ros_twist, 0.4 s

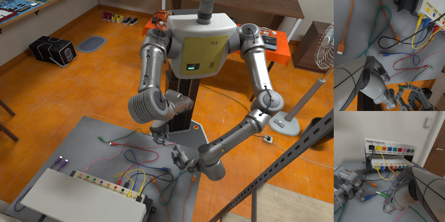R 404 -256 106, 46 7 -88, 39 -91 14, 0, tips 18 42 123, 20 60 124, 7 49 68, -11 47 60. L 464 -213 121, -91 -41 -6, -14 17 98, 10, tips 17 -32 122, 18 -70 123, 7 -47 80, -11 -44 71. Base. Camera 879 -369 923, -63 17 -76, 21 98 4

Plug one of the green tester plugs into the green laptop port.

right_twist: {linear: {x: 0.000, y: 0.000, z: 0.000}, angular: {x: 0.00, y: 0.00, z: 0.00}}
right_gripper: {position: 0.000}
right_thumb: {thumb_x: 0.000, thumb_y: 0.000, thumb_z: 0.000}
right_index: {index_x: 0.000, index_y: 0.000, index_z: 0.000}
right_middle: {middle_x: 0.000, middle_y: 0.000, middle_z: 0.000}
right_ring: {ring_x: 0.000, ring_y: 0.000, ring_z: 0.000}
left_twist: {linear: {x: -0.026, y: -0.018, z: -0.024}, angular: {x: 0.02, y: 0.15, z: 0.11}}
left_gripper: {position: 0.010}
left_thumb: {thumb_x: 0.000, thumb_y: 0.000, thumb_z: 0.000}
left_index: {index_x: 0.000, index_y: 0.000, index_z: 0.000}
left_middle: {middle_x: 0.000, middle_y: 0.000, middle_z: 0.000}
left_ring: {ring_x: 0.000, ring_y: 0.000, ring_z: 0.000}
cmd_vel: {linear: {x: 0.000, y: 0.000}, angular: {z: 0.000}}
